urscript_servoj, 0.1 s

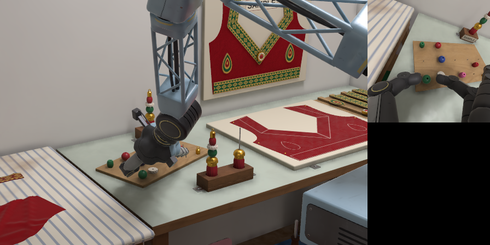R joints -25 60 -29 106 -7 -25 112, 879 -14 52, 71 -15 -69, 0 -98 21, 31, tips 0 -28 158, 30 125 157, 0 26 161, -30 123 158. Torso joints 577. Camera -307 873 696, 71 -62 -34, -66 -76 0
servoj([-0.4425, 1.0539, -0.5088, 1.8502, -0.1226, -0.4409, 1.9581])
rq_move(204)
set_thumb([0.000, -0.028, 0.158])
set_index([0.030, 0.125, 0.157])
set_middle([0.000, 0.026, 0.161])
set_ring([-0.030, 0.123, 0.158])
set_torso([0.577])

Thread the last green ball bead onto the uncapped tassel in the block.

servoj([-0.4423, 1.0584, -0.5081, 1.8492, -0.1200, -0.4443, 1.9575])
rq_move(203)
set_index([0.030, 0.124, 0.158])
set_middle([0.000, 0.026, 0.160])
set_ring([-0.030, 0.125, 0.157])
